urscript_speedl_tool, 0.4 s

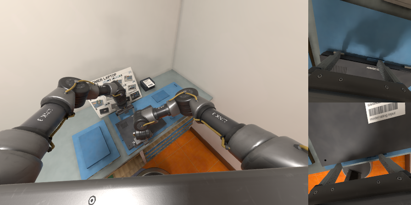R -76 719 236, -7 99 10, 82 0 58, 110. L -219 720 438, 7 99 -11, 81 0 58, 110. Base. Camera 1591, 0 78 63, 100 0 0

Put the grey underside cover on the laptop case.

speedl(in_tool([-0.015, -0.001, -0.002, 0.00, 0.00, 0.00]), a=5) # right
rq_move(0) # right
speedl(in_tool([0.017, 0.000, -0.001, 0.00, 0.00, 0.00]), a=5) # left
rq_move(0) # left
set_base([0.000, 0.000, 0.000])
